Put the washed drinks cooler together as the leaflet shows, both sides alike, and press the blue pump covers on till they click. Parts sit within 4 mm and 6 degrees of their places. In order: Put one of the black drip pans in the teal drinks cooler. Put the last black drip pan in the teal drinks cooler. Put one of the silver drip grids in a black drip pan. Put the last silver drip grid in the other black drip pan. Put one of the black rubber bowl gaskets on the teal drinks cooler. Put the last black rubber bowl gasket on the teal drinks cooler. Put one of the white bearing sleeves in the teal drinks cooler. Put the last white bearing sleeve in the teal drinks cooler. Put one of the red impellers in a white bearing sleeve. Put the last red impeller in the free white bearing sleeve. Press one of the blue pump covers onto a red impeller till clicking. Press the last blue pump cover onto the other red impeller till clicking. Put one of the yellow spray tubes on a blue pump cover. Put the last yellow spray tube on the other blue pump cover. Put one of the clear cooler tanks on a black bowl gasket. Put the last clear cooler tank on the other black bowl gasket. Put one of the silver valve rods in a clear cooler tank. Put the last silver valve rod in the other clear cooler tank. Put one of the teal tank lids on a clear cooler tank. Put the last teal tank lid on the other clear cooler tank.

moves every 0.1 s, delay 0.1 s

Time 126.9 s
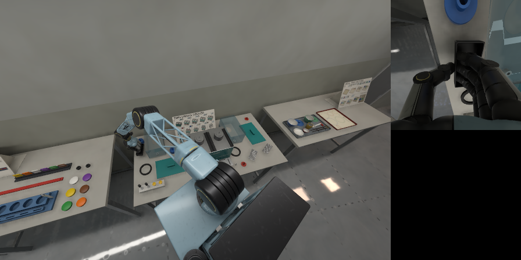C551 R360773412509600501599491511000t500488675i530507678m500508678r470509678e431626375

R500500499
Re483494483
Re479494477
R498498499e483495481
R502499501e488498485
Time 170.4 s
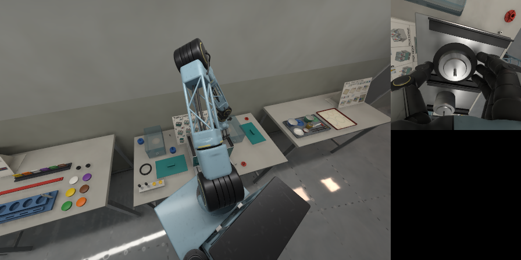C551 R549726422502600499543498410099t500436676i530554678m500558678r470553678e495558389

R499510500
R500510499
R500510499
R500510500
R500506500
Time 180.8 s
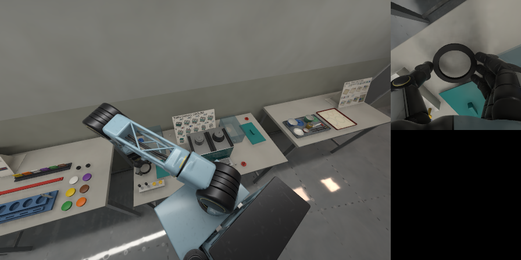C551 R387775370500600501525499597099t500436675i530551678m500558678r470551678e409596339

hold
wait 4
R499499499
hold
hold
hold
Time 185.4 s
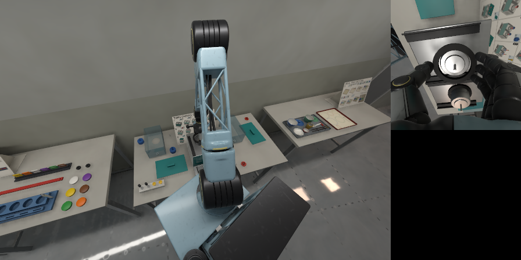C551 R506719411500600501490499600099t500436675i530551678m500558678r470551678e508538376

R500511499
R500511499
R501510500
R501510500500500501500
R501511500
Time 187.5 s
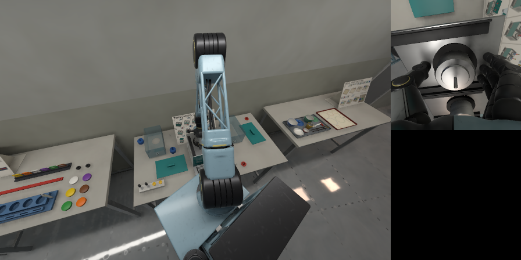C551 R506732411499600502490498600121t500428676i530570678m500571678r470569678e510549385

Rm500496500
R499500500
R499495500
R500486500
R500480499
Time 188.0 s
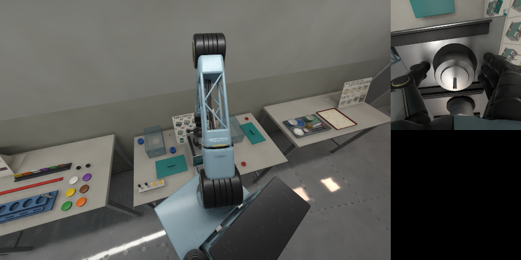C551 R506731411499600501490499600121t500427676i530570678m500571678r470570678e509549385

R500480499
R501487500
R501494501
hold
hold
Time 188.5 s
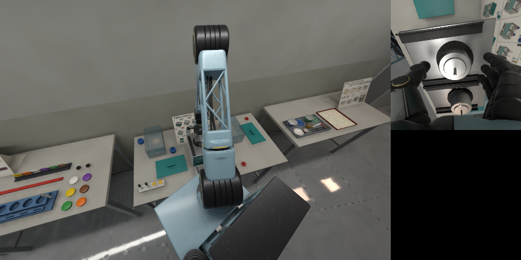C551 R506723411499600501490499600121t500427676i530570678m500571678r470570678e510542380

hold
R483500500500506500500t500503500i500498500m500496500r500497500
R465500501500512500500t500507500i500494500m500492500r500494500
R451500504500516499500t500510500i500491500m500489500r500491500
R445501508500519499500t500510500i500489500m500489500r500489500
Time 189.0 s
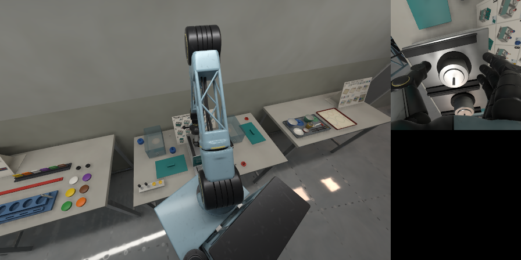C551 R497723411499600501502499600112t500431676i530567678m500566678r470567678e503542379

R443502510500521500500t500508500i500489500m500489500r500488500
R442503511500521500500t500506500i500489500m500489500r500488500
R441503511500522500500t500506500i500489500m500488500r500489500
R439504510500522500500t500507500i500488500m500488500r500489500
R439505511500522501500t500508500i500488500m500488500r500489500
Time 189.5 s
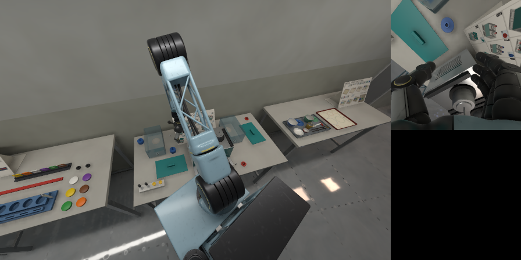C551 R466725417500600501542499591085t500441676i530551678m500549678r470550678e474547373

R438506512500523501500t500509500i500488500m500488500r500488500
R438506513500524500500t500510500i500488500m500488500r500488500
R436506512500524500500t500511500i500488500m500488500r500488500
R436506512501524500500t500512500i500488500m500489500r500488500
R438507512501524500500t500512500i500494500m500496500r500495500
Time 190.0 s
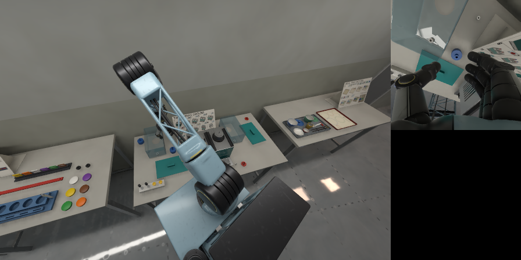C551 R428728424501600500580500560051t500456676i530531678m500530678r470531678e440563361

R440511511501523501500t500512500i500495500m500496500r500495500
R442517511500522501500t500512500
R454523509500517501500t500503499i500497499r500497499
R473528506501510501500t500510497i500493498m500493499r500493498
R490523503501504501500t500502500i500499500m500499500r500499500
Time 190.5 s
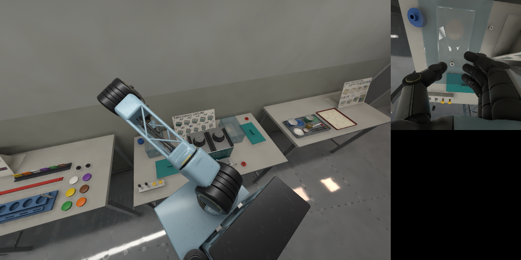C551 R402737429501600499595500530035t500467676i530526678m500526678r470525678e425579355

R498510501t500504501r500501501
R501501500t500502500i500501500m500501500r500501500
Rt500510497i500495499m500496499r500495499
R502500500t500501500i500501500m500501500r500501500
Rm500502501
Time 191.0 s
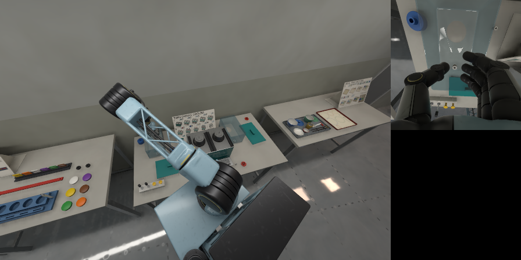C551 R401741430500600500596500528024t500475674i530522677m500522677r470522677e423585356

hold
R501500501
hold
R501500500
hold
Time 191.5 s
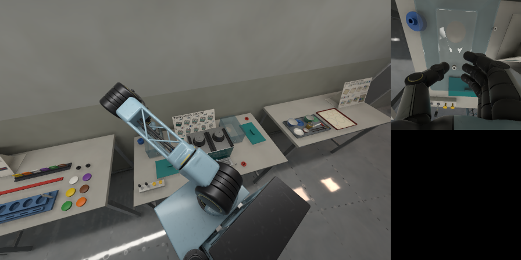C551 R401741430500600500596500528029t500473675i530525678m500525678r470525678e424585356

hold
hold
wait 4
R499511500500501500500
R499524500
R500537500e494529506
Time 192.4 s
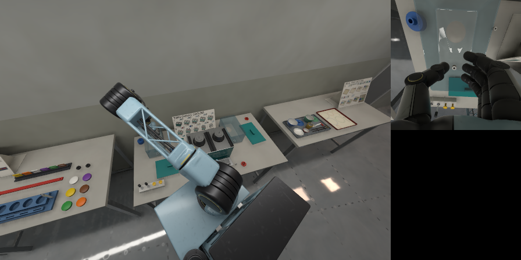C551 R401743430500600500596500528029t500473675i530525678m500525678r470525678e423586357

R500543501
R501542500
R501536501
R500526501
R500518500
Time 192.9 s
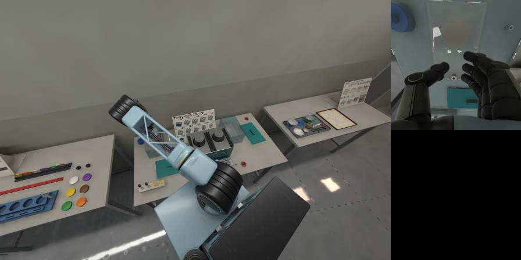C551 R401764430500600499596500528029t500473675i530525678m500525678r470525678e421603361

R500509500
hold
hold
hold
hold
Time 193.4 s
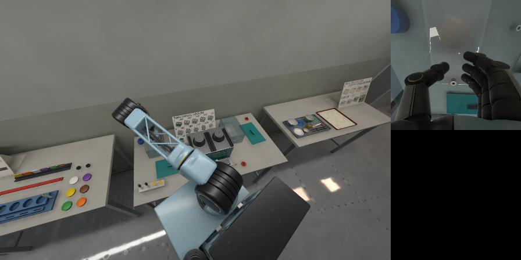C551 R401769430500600500596500528029t500473675i530525678m500525678r470525678e421608362

hold
hold
R499500499
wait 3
Rt500480500i500511500m500510500r500511500
hold
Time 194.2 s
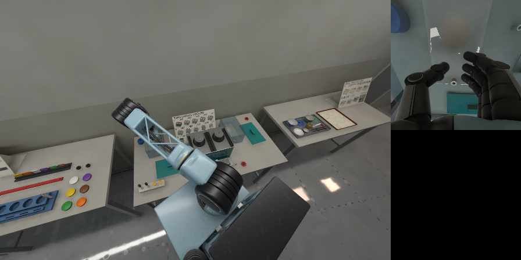C551 R401769430500600500596500528029t500473675i530525678m500525678r470525678e421607362

Ri500511500m500511500r500511500
R499500500t500492500i500508500m500509500r500508500
Rt500492500i500511500r500509500
Rt500488500i500513500m500511499r500512500
Rt500484499i500513500r500513500
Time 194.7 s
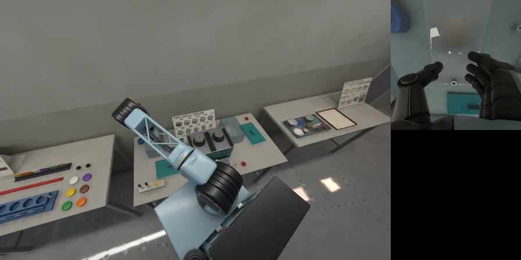C551 R401769430499600500596501528055t500458676i530535678m500536678r470536678e421607362

R501499500t500480498i500513500
Rm500510499
Rt500482497m500511499r500511499
R501499501
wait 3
R501499500
hold
hold
R500495499
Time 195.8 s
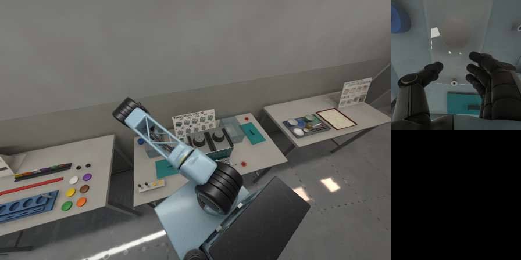C551 R401769430499600500596501528055t500458676i530538679m500536677r470538678e422607363

R500491498500499499500
R497491491
R494495484501498499500
R493497480
R494498482500498500500
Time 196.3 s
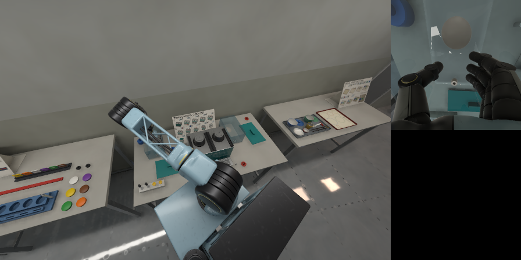C551 R399767425500600500595500530055t500458676i530538679m500536677r470538678e420604360

R497501489
R500505497
hold
R499500500
hold
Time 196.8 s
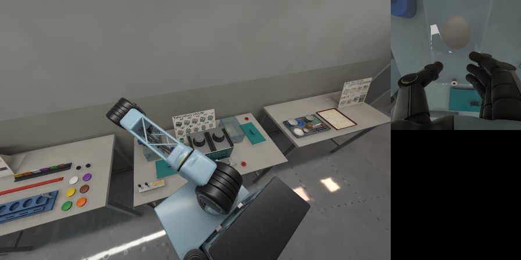C551 R398769421500600500595500531055t500458676i530538679m500536677r470538678e419604358

hold
hold
Rt500503500i500497500m500499501r500498500
R501497499t500506500i500493500m500496501r500494500
R501492499t500509500i500490500m500492501r500491500
R501485500t500512500i500494500m500495500r500494500
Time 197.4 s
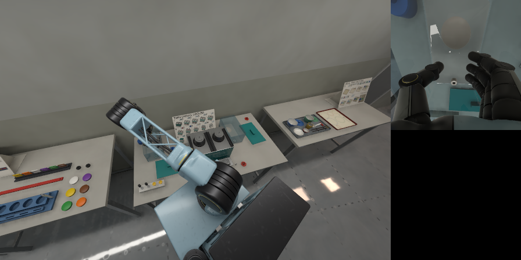C551 R398768421500600500595500531050t500461676i530534679m500534678r470534678e419604358

R500475501t500506500i500494500m500494500r500495500
R500464500t500506500m500495500r500495500
R501454500t500506498i500495499m500495499r500496499
R502451502t500516495i500491498m500491498r500492498
R506453509500497499500t500503499i500498499m500498499r500499499
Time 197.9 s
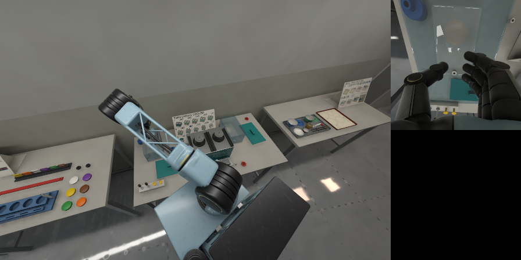C551 R398750422499600501595500531031t500472676i530525678m500525678r470526678e420591354

R513460519500492498500t500498501i500502500m500501500r500500501
R524477534500486496500
R532496546501481496500
R535510553502479496500
R535516552503479496500
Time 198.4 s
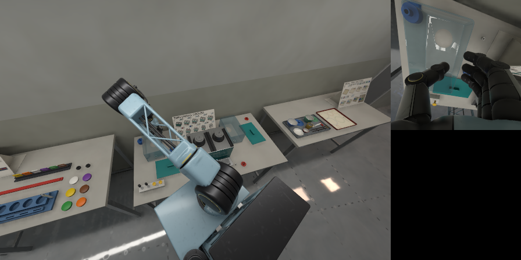C551 R410737438504600503585495552029t500473676i530525678m500525677r470525678e427581358

R532526547503479496500
R528536543504480497500
R527547533504483498500
R526551521503486499500
R517546509502492499500
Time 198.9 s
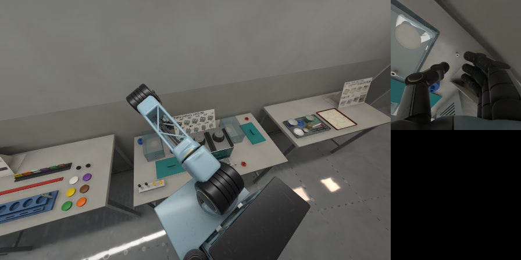C551 R426756460508599509561488579029t500472676i530526678m500525678r470525678e436599376

R508535502502497500500
R501520499
hold
hold
hold
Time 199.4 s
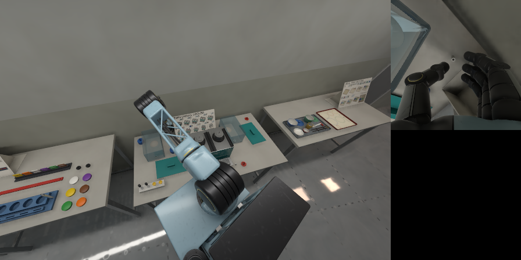C551 R430768462508599511556486581029t500472676i530526678m500525678r470525678e439610381

hold
hold
R500500499
hold
R500501500
hold
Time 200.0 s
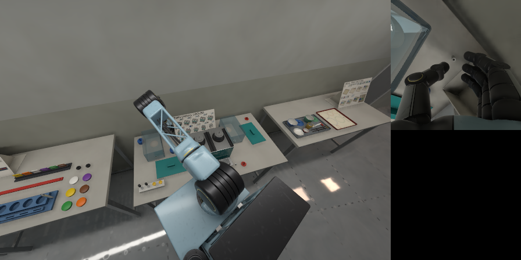C551 R430768462508599512557486581029t500472676i530526678m500525678r470525678e439610381

hold
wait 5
R501499500
R501504500t500501500i500499500
R502513500500499500500
R502522499
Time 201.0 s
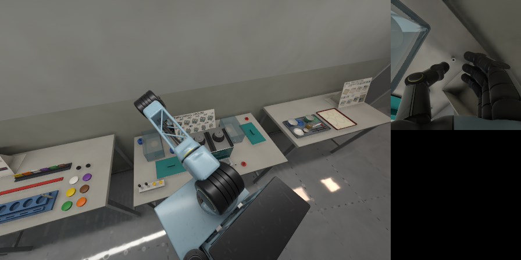C551 R430770462508599511556486581029t500473676i530525678m500525678r470525678e439611381

R501524500
R501523499
R500519500
R500513500
hold
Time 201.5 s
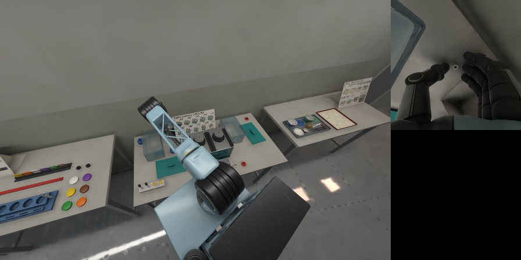C551 R430781462508599511556486582028t500473676i530525678m500525678r470525678e440621383

Rt500499501
hold
Rt500498501
Rt500502500i500498500m500498500r500496499
Rt500505500i500496500m500496500r500494499
Ri500496500r500495500
Rt500504500i500496500m500496500r500496500
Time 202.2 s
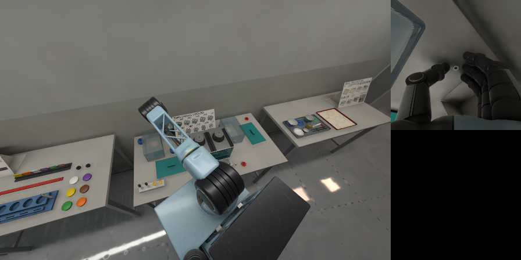C551 R430781462507599511556487582025t500475676i530523678m500523678r470522678e440622383

Rt500504500i500496500m500496500r500496500
Rt500504500i500496500r500495500
Rt500504500i500496500m500496500
Rt500504500i500496500m500496500r500496500
Rt500504500i500496500r500495500
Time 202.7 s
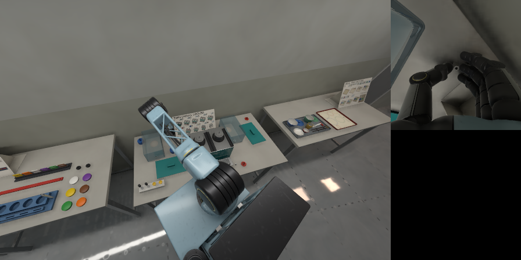C551 R430782462508599511556486582012t500482675i530517678m500517678r470516678e440622383

Rt500499500i500496500m500501500
Ri500496500r500495500
R499501499t500498500i500496500r500495500
R499500499i500496500r500495500
R500499500i500496500
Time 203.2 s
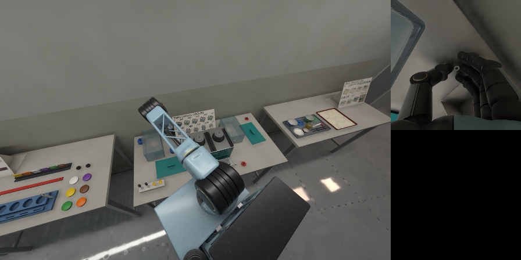C551 R430782461508599511556486582012t500483675i530511678m500518678r470509678e440622383

R500495501t500501500i500500499r500500499
R500488500t500505499i500499499m500497499r500499499
R500484500t500508498i500498499m500496499r500497499
R500484499t500501501i500498501m500498501r500500501
R500488500t500502501i500498501m500497501
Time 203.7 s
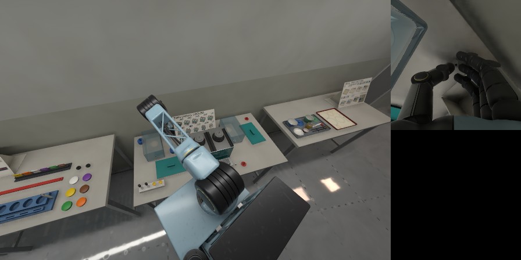C551 R430776461507599512556486582005t500487674i530508677m500515677r470505677e440616382

R500494500t500502502m500497501r500501501
R501499500t500504501m500495500
Rt500505500m500495500
Rm500494500
Rt500497500i500505500m500501500r500505500
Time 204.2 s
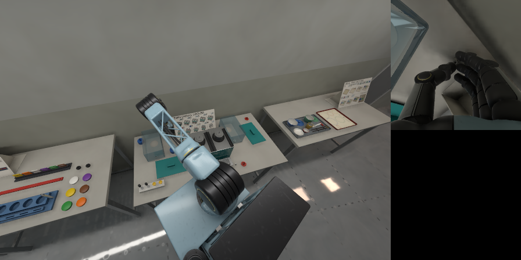C551 R430774461508599512556486582000t500489676i530507678m500511678r470507678e440615382

Rt500493500i500509500m500505499r500509500
Rt500490500i500512500m500509499r500512500
Rt500488500i500512500m500511500r500512500
Rt500488500i500511500m500511500r500511500
Rm500507500
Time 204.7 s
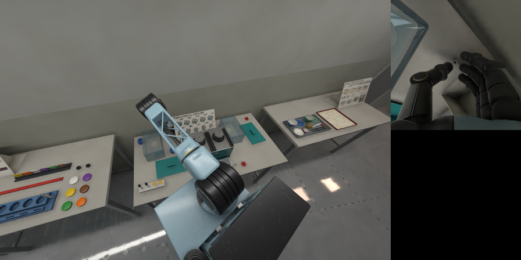C551 R430774461508599512556486582017t500479676i530519678m500520678r470519678e440615382

hold
hold
hold
hold
R501508501
R501516502500500499500
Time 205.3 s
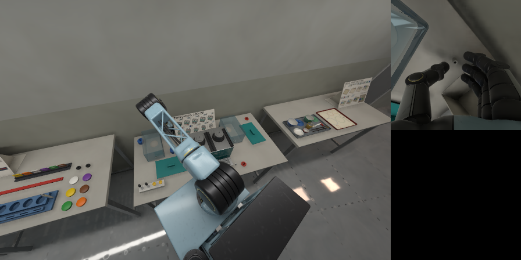C551 R430775462508599512556486582029t500473676i530525678m500525678r470525678e440615382

R501517502
R500512501
R500505500
R499502499
hold
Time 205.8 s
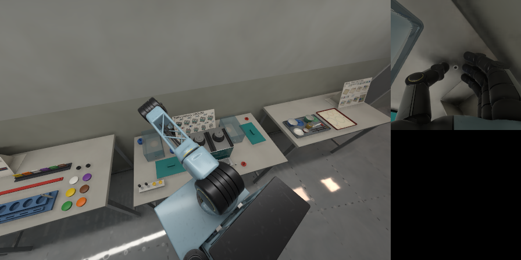C551 R431781462509599511556486582029t500473676i530525678m500525678r470525678e440622383

R501500500
Rt500503500i500499500m500499500r500498500
Rt500506500i500496500m500495500r500495500
Rr500495500
Rt500506500i500496500m500495500r500495500
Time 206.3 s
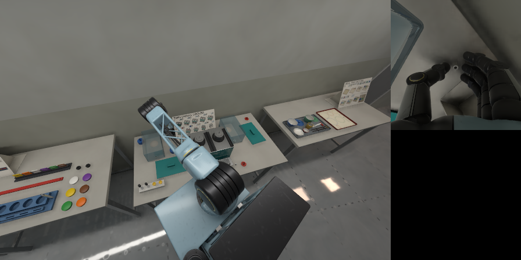C551 R431781462508599512556486582023t500476676i530523678m500522678r470522678e440622383

Rt500506500i500496500m500495500r500495500
Rt500506500i500496500m500495500r500495500
Rt500506500i500496500m500495500r500495500
Rt500506500i500496500m500495500r500495500
Rt500500499i500496500m500500499r500495500
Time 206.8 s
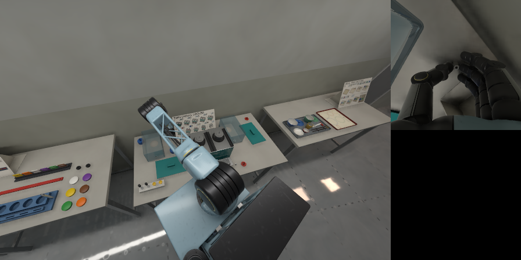C551 R431781462508599512556486582010t500483676i530517678m500517678r470515678e440622383

Ri500496500m500500499r500495500
Rt500499499i500495500r500495500
R500499500i500495500r500495500
R500497500i500495500
R500491500i500495500e497494498
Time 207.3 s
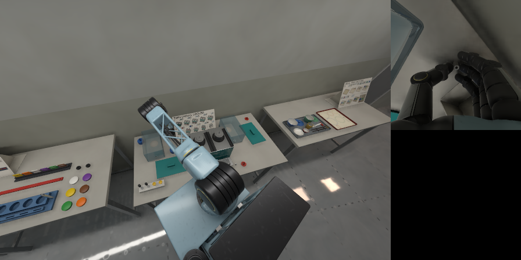C551 R431781462508599512556486582011t500483676i530511678m500517678r470508678e440622383

R500485500t500502499i500500499m500499500r500499499e498486497
R499483500t500506498i500499499m500497499r500498498e498486498
R500485500t500507498r500497499e498488498
R500492500t500503499i500501500r500499500
Ri500501500
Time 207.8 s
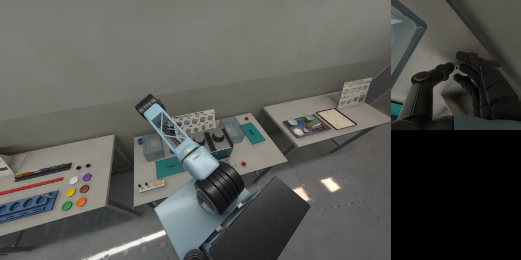C551 R431774462508599512556486582009t500485675i530508677m500518678r470505677e439616382

Ri500499500m500495499
R499500499t500502499i500499500
R499497498t500503499r500499500
R497486495
R496472490t500504499
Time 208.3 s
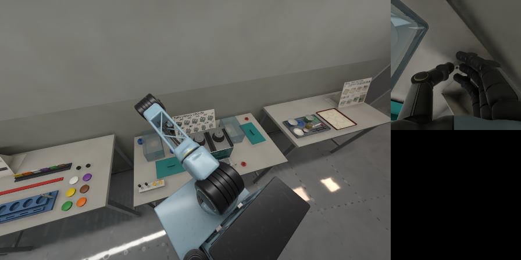C551 R430773461509599512556486582009t500485675i530508677m500517678r470504677e439615381

R495458482i500499500
R496451475
R504450471t500505498m500494498r500499499
R516453469500501500500t500506498i500499499r500498499
R529459469t500507497i500498499m500493497
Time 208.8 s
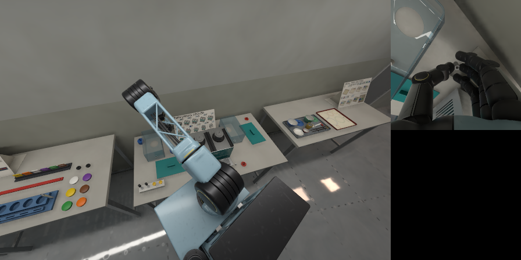C551 R430749450508599513556485582009t500485675i530507677m500517678r470503677e436591373

R539465471
R544469474500500499500m500492497r500498499
R547471475
R549471475t500506498r500499500
R549471476
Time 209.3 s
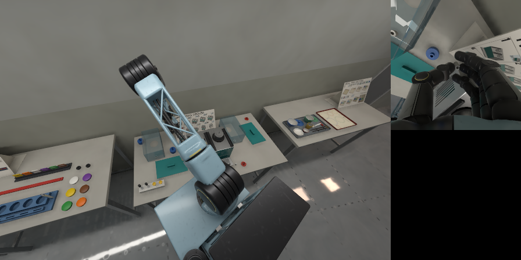C551 R452731435508599514556484581008t500486675i530506676m500517678r470501676e447564368

R549472478
R549472477500500499500
R549473477
R550473477500500500500
R550474477
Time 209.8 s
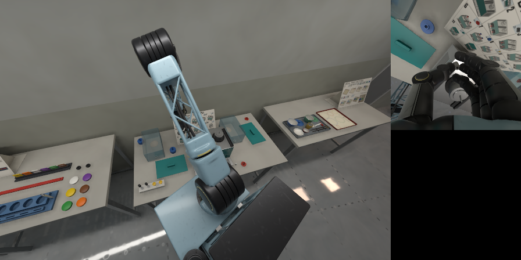C551 R478716422508599515556483581008t500486675i530506676m500517678r470501676e466543365

R550476477
R549481477500501499500
R546489479
R533504485
R518516492
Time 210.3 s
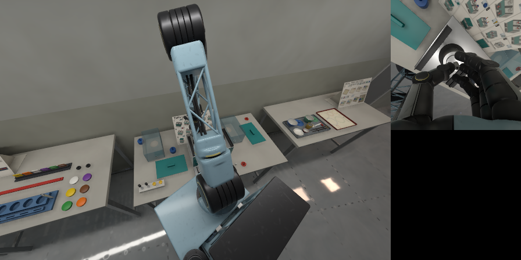C551 R504706411508598516557482580008t500487675i530506676m500517678r470501676e488529361

R506515498500500500500
hold
hold
Ri500499500m500491497
hold
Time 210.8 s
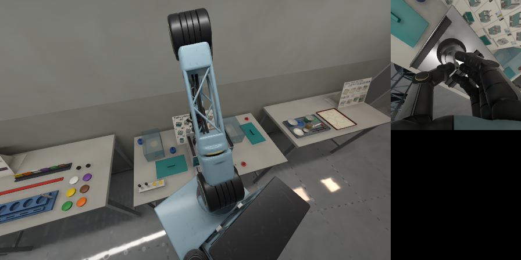C551 R506711409508598516557482581008t500487675i530506676m500517678r470501676e493531366

hold
hold
hold
R499500500
hold
R500504499
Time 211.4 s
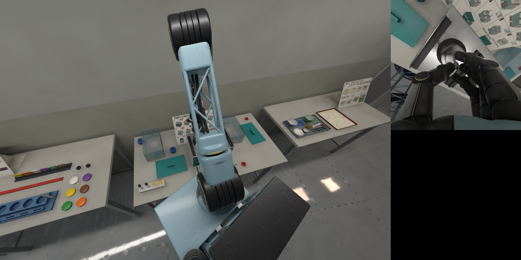C551 R506711409508598516557483581008t500486675i530505676m500517678r470501676e493531365

R501509499
R501511499
R500511500
R500512500
R500513500
